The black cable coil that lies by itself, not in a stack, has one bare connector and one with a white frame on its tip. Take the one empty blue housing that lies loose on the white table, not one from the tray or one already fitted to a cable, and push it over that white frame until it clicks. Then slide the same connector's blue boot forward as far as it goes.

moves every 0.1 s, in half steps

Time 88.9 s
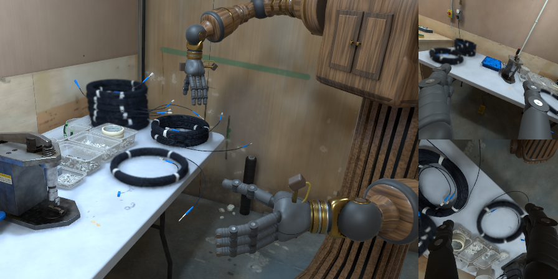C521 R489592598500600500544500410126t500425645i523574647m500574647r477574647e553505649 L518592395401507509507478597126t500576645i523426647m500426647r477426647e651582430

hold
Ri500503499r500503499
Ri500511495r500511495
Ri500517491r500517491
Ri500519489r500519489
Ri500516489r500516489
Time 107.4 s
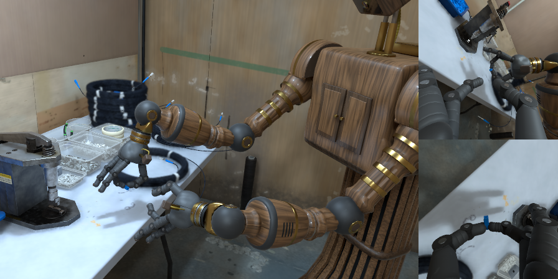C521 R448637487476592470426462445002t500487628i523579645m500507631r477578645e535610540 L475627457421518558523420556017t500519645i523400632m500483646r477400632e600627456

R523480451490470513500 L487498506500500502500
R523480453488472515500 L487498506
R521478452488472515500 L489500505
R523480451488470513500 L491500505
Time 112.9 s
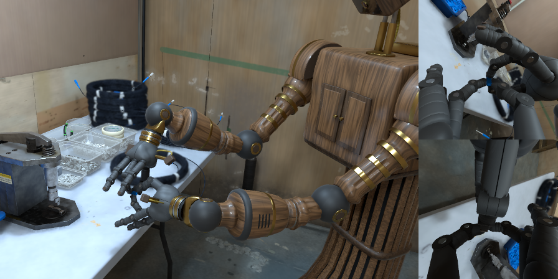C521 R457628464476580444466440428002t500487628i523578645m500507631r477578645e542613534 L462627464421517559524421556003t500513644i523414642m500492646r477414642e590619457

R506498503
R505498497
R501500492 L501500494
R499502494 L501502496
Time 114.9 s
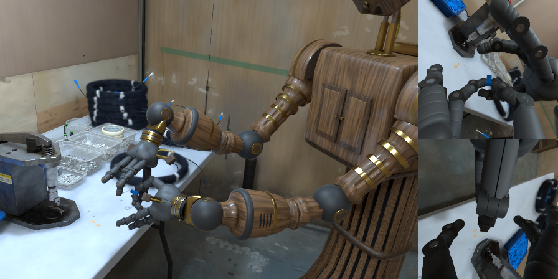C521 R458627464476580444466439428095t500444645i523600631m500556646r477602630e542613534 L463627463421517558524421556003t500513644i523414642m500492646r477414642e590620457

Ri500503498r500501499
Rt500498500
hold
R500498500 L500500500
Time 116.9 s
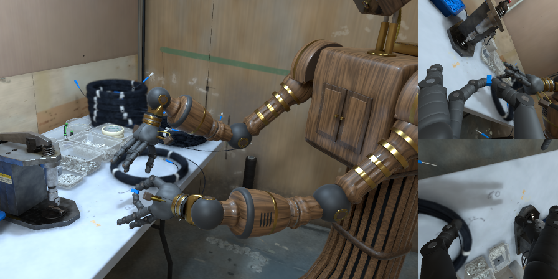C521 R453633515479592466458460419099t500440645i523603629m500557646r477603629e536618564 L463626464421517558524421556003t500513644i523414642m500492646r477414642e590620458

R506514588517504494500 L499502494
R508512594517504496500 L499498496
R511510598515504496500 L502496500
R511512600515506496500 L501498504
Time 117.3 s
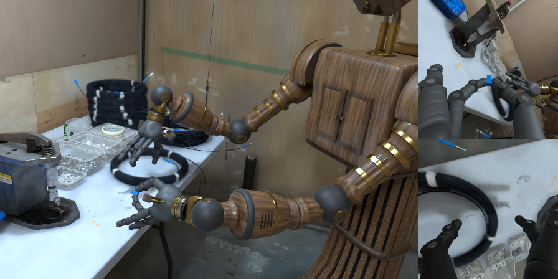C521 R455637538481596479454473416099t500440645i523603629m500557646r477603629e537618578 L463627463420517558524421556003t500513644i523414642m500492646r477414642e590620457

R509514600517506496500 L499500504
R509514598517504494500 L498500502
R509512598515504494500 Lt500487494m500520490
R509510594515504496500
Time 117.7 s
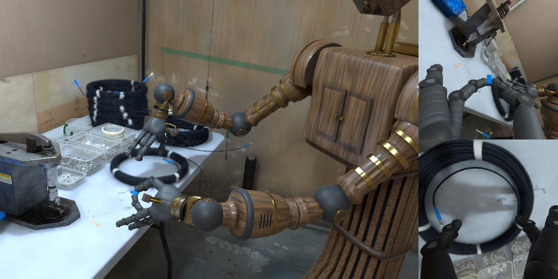C521 R457640560484598492450484415099t500440645i523603629m500557646r477603629e539616594 L463627463421517558524421556003t500513644i523414642m500492646r477414642e590620457

R509510584513504496500
R508508572512504498500
R505506553510504497500 L500500500
R503504535
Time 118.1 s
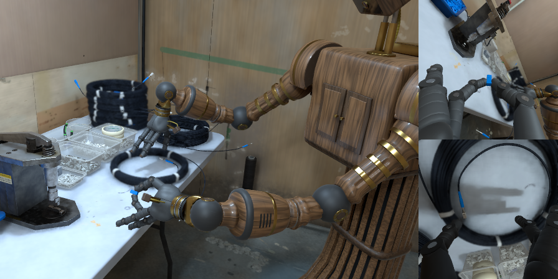C521 R458642575486599500447492416099t500440645i523603629m500557646r477603629e541613605 L462627463421517558524421556003t500513644i523414642m500492646r477414642e590620457

R504502517
hold
hold
hold
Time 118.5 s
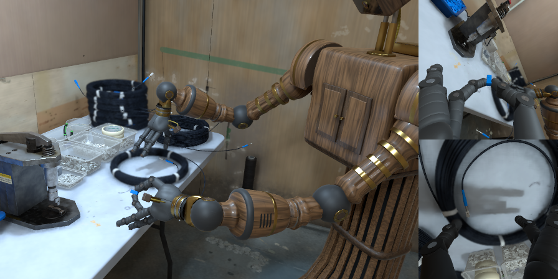C521 R458642576486599500447493416099t500440645i523603629m500557646r477603629e541613607 L463627463421517558524421556003t500513644i523414642m500492646r477414642e590620457

hold
hold
hold
R500500498
hold
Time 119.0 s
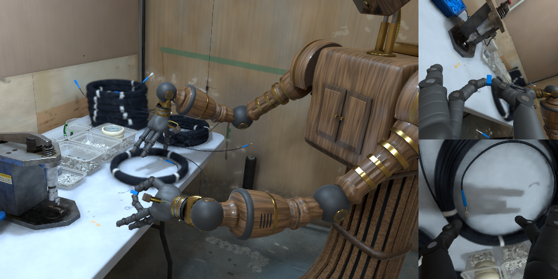C521 R458642576486599500447493415099t500440645i523603629m500557646r477603629e541613607 L463627463421517558524421556003t500513644i523414642m500492646r477414642e590620457

hold
hold
R500506502501502494500
R500516502500504486500
R498526502498506482500
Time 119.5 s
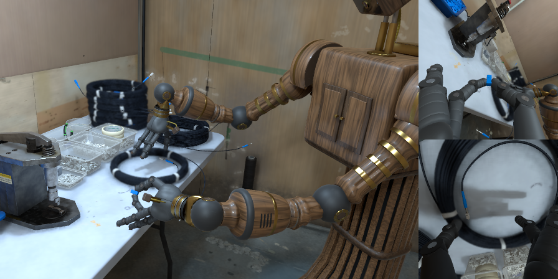C521 R458643576490599500446494416099t500440645i523603629m500557646r477603629e540613604 L463627463421517558524421556003t500513644i523414642m500492646r477414642e590620457

R496532501500506482500
R498534500
R500532500500500498500
R502526500
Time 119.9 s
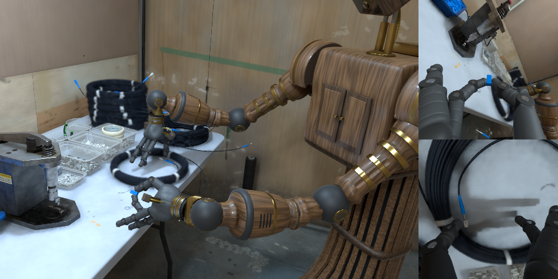C521 R458651576500600500443500418099t500440645i523603629m500557646r477603629e538614599 L463627463421517558524421556003t500513644i523414642m500492646r477414642e590620457

R500518500500500500500
R497510496
R495502491
R497498492
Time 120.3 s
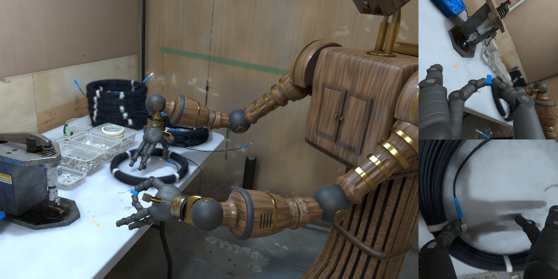C521 R457654575500600500443500418100t500440645i523603629m500557646r477603629e538614598 L463627463421517558524421556003t500513644i523414642m500492646r477414642e590620457

hold
hold
hold
hold
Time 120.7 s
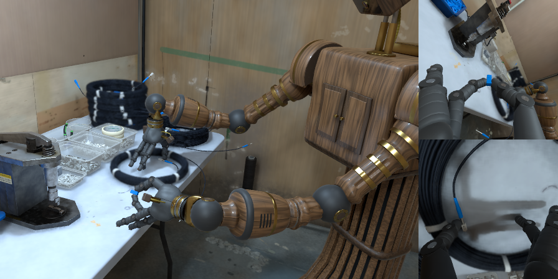C521 R457654575500600500443500418100t500440645i523603629m500557646r477603629e538614597 L463627463421517558524421556003t500513644i523414642m500492646r477414642e590620457

R502500500500496500500t500510500m500491500
R504500499500492500500t500513500m500487500
R504498499500490500500t500502500m500487499
R504498499500490500500t500495500m500487492
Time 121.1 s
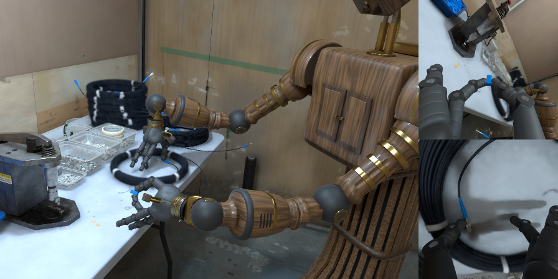C521 R458654574500600500447500415082t500448645i523603629m500548646r477603629e538615597 L463627463421517558524421556003t500513644i523414642m500492646r477414642e590620457

R504500499500490500500m500487487
R504502501500490500500m500488487
R504504501500490500500m500490492
R502508500500490500500m500490496
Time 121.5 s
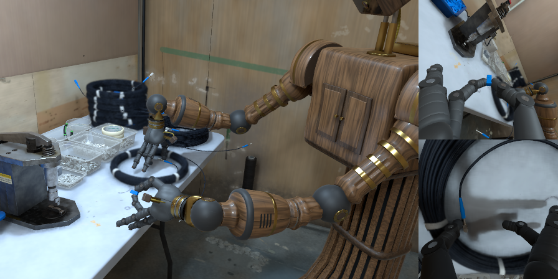C521 R458654574500600500454500411071t500442645i523603629m500530632r477603629e539615598 L463627463421517558524421556003t500513644i523414642m500492646r477414642e590620457

R502512498500490500500m500491499
R502518500498490500500m500494499
R502522502498490500500m500494499
R499524504498490500500t500510501m500497499
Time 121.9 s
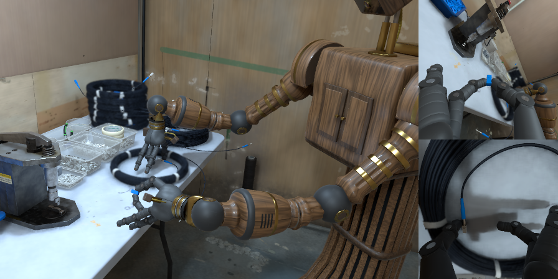C521 R459655574500600502461502408063t500440644i523603629m500521631r477603629e539615597 L463626463420517558524421556003t500513644i523414642m500492646r477414642e590620457

R499524504496490501500t500520501i500497503m500490495r500496504
R497524504494488501500t500531499i500494505m500483490r500494505
R496524501492486501500t500538497i500494505m500479487r500494505
R494524497490488503500t500535497i500494505m500486492r500494505
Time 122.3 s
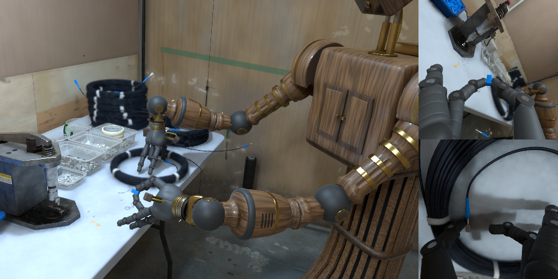C521 R460655575501600504468504405037t500451644i523598633m500505622r477597634e539615596 L463626463420517558524421556003t500513644i523414642m500492646r477414642e590620457

R495526495490488503500t500531496i500494505m500493498r500494505
R497528496490488501500t500522497i500494505m500498502r500493505
R499528496t500519486i500494504m500498502
R500526498494498501500t500503492i500510492m500516511r500510491
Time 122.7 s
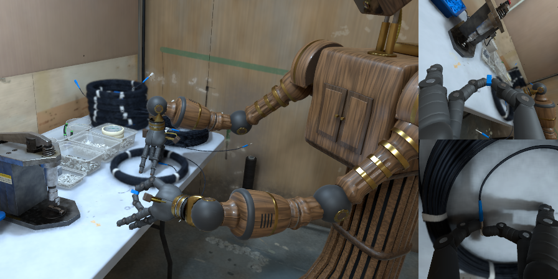C521 R459656575501600502474502403001t500480637i523591638m500498620r477591639e539616597 L463627463420517558524421556003t500513644i523414642m500492646r477414642e590620457

Rt500500491i500512490m500520510r500513490
Rt500498495i500511491r500511491
Rt500498498
Ri500501499r500501499
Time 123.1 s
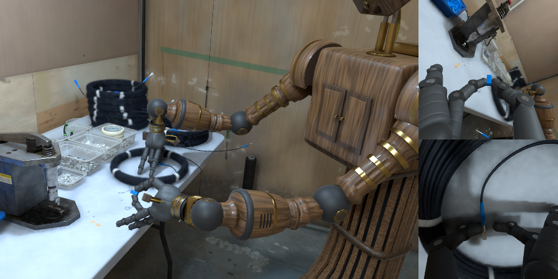C521 R459659575500600500475500403017t500481628i523604628m500516629r477604628e540616598 L463627463421517558524421556003t500513644i523414642m500492646r477414642e590620457

Rt500506500m500497501r500499501
Rt500506501
Rm500496501
R500502500t500503501i500501499m500496501
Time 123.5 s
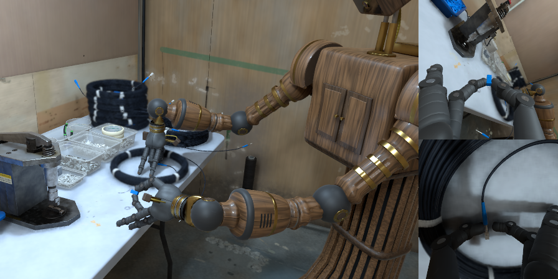C521 R459659575500600500475500403010t500486628i523602630m500513630r477603629e540616598 L463627463420517558524421556003t500513644i523414642m500492646r477414642e590620457

Rt500503501m500496501
Rm500496501
Rt500503500m500495500
R500504500t500504500m500495500
